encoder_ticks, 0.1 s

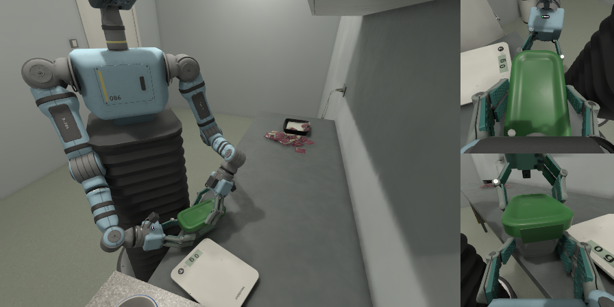R joints 22 -9 36 -113 74 -119, 355 80 25, -2 94 -34, 100 2 1, 77. L joints 0 17 101 57 -86 -74, 345 147 74, 16 -64 -75, -98 -19 -5, 97. Torso joints 383. Camera 887 -21 656, -77 39 -51, 44 90 2
2298,1950,2453,763,2889,693,77,2047,2244,3194,2692,1066,1201,97,383

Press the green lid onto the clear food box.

2302,1949,2444,759,2891,693,75,2063,2234,3170,2676,1047,1212,88,383
